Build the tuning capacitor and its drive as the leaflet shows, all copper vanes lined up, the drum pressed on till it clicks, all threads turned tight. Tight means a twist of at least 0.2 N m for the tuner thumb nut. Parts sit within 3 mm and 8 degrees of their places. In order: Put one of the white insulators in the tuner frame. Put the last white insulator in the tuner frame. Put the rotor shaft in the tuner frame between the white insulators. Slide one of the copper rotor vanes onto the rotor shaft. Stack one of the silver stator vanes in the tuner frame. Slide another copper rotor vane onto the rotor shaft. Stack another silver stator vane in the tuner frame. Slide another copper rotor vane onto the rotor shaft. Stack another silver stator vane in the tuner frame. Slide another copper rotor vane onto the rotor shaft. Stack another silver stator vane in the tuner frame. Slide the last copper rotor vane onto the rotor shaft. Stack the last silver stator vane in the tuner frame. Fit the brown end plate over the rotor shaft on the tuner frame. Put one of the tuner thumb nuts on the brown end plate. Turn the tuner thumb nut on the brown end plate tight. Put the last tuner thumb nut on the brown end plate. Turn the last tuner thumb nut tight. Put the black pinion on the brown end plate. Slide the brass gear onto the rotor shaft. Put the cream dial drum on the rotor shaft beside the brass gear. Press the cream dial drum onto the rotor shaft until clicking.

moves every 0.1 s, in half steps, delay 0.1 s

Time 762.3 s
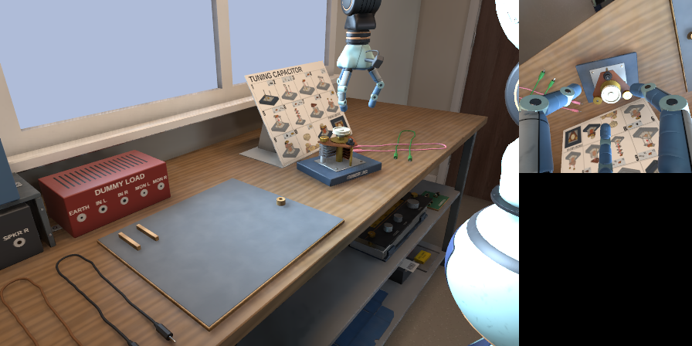C524 R561557488500600500402500518081t500452646i542524647m457524647e583451417

R508494492t500490500i508505500m492505500
R502498498
hold
hold
hold
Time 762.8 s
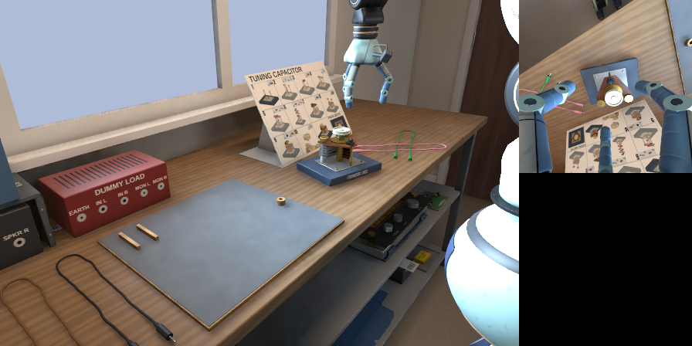C524 R564555485500600500402500518098t500442646i549528647m450529647e585449414

hold
hold
hold
hold
hold
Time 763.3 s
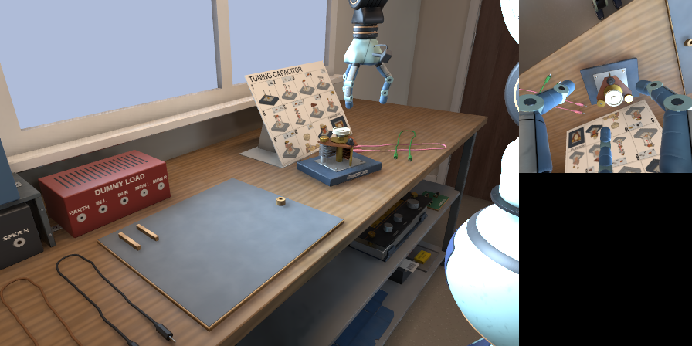C524 R564555485500600500402500518099t500442646i550528647m450529647e585449414

hold
hold
hold
hold
hold
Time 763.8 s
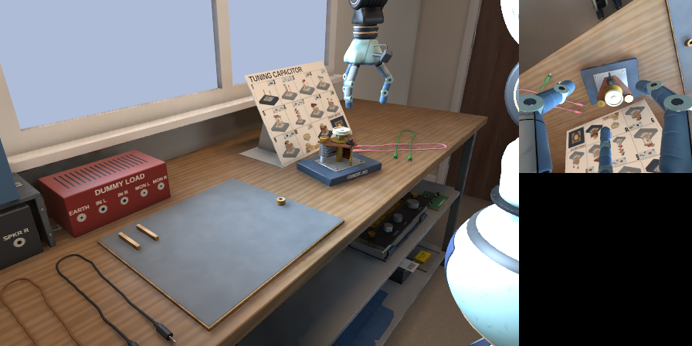C524 R564555485500600500402500518099t500442646i550528647m450529647e585449414

done
